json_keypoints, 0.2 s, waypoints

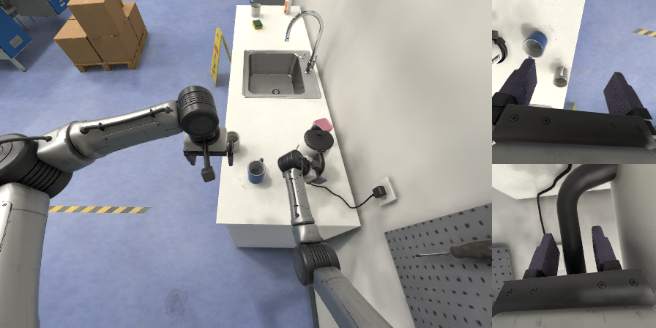R 575 -294 132, 1 -80 -60, 100 6 -6, 47. L 496 102 382, 0 0 -100, 0 100 0, 94. Camera 226 2 824, 50 1 -87, 2 -100 0
{"right": {"points": [573.7, -197.7, 204.3, 542.0, -295.7, 134.4, 608.5, -291.8, 130.5]}, "left": {"points": [496.0, 101.8, 502.1, 495.9, 158.9, 382.1, 496.0, 44.9, 382.0]}}

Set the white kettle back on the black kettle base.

{"right": {"points": [573.7, -197.7, 204.5, 541.9, -295.8, 134.5, 608.5, -291.8, 130.6]}, "left": {"points": [496.0, 101.8, 502.3, 495.9, 158.8, 382.3, 496.0, 44.8, 382.2]}}
